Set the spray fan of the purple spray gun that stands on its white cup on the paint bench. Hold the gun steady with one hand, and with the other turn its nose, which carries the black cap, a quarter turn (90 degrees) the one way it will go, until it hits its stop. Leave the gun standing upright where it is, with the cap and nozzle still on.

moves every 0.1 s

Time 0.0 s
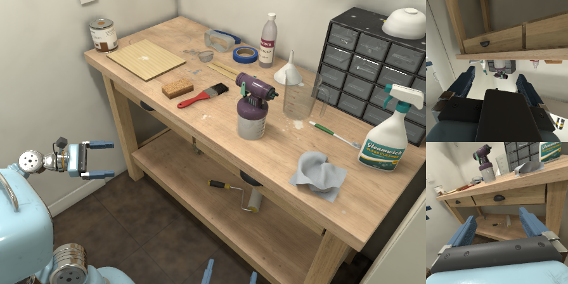C543 R507687340524507597596512475094e443711229 L416688433596516521484470594094e307706366

R500499500 L500499500
R500497500 L500497500
R500491500e500492500 L500491500e500492500
R500482500e500483500 L500482500e500483500
R500474500e500475500 L500474500e500475500
R500469500e500472502 L500469500e502472500
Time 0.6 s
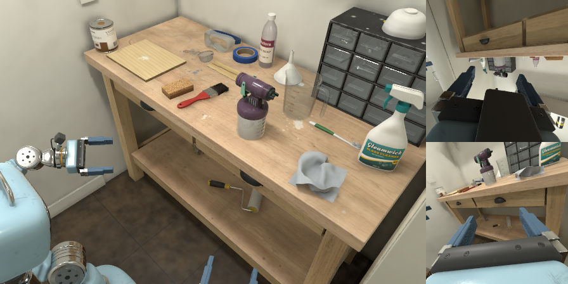C543 R507681340524507597596512475094e443706229 L416682433596516521484470594094e307700366

R500470500e500473502 L500470501e502473500
R500473501e500475501 L500473501e501475500
R500476501e500477500 L500476500e500477500
R500477500e500477500 L500477500e499478500
R500476500e500477500 L500476500e499477500
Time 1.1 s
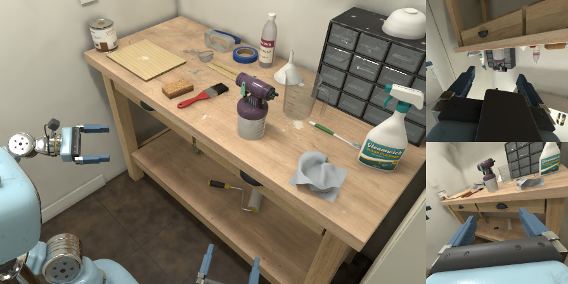C543 R507669340524507597596512475094e442694229 L416670433596517521484470594094e308688366

R500478500e500478499 L500478500e499477500
R500483500e501481498 L501483500e498480500
hold
hold
L500499500
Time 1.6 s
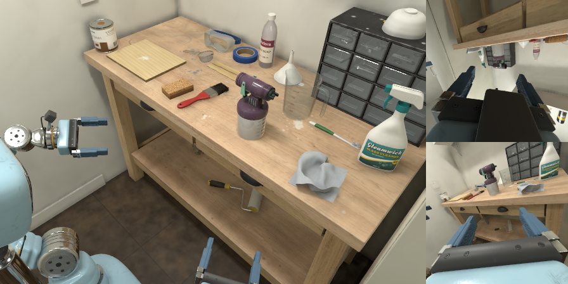C543 R507663340524507597596512476094e443687229 L416664433596516522484470594094e307681366

hold
hold
hold
R502494508498500497497 L507497503503498500497
R504490517497499493494 L515495507508495500494
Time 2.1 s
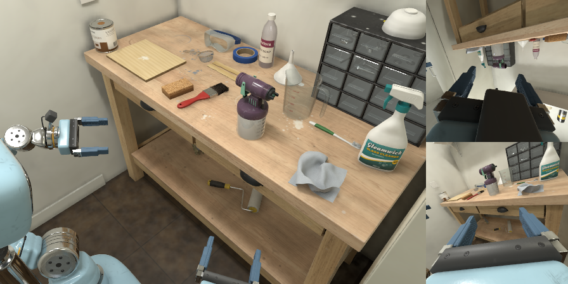C543 R507662342524508597596509475088e443686229 L417663433596516523483468593088e308680366

R506485528494498488500 L526494512513492501500
R508482534493498485500 L533492515516491501497
R509480539492498482500 L538490516518491501500
R509479541492498481495 L539490516519491501497
R510479542492498481500 L540490516519491502500
